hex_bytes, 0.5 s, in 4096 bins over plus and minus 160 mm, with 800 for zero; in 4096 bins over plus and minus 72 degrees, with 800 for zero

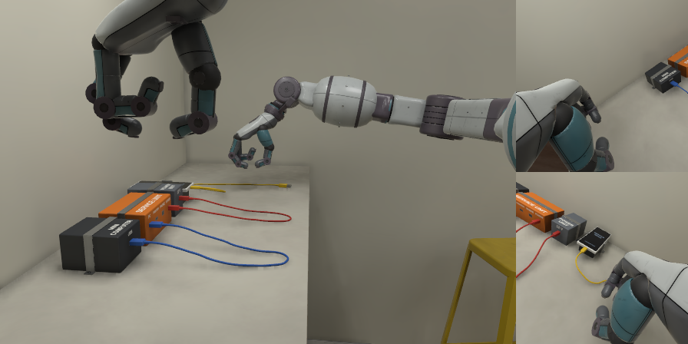R -18 265 1232, 4 98 -17, -100 4 -1, 7, tips 24 39 134, 27 77 136, 9 55 93. L -105 63 433, 0 100 0, 99 0 -17, 16, tips 24 -32 133, 25 -84 135, 9 -54 93. Base. Camera 337, 0 22 98, 100 0 0

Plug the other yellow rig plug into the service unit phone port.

61E5EB80E86A7F5455F11800800800800800800800800800800800800800800800DC4800800800800800800800800800800800800
